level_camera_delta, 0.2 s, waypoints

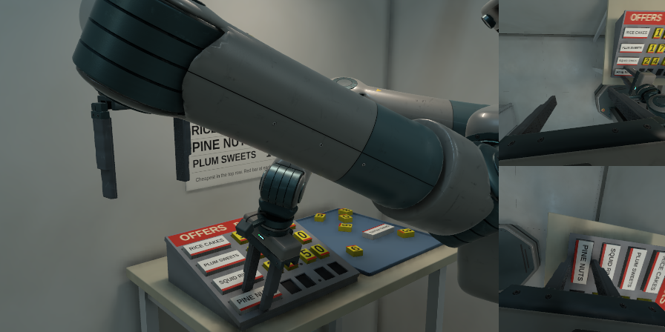R 7 459 913, -19 95 25, -58 -31 75, 50. L -163 175 739, 0 100 0, 68 0 73, 128. Base. Camera 510, 0 20 98, 100 2 0

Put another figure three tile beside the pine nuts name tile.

R513476503499505501500 L500500500500500500500
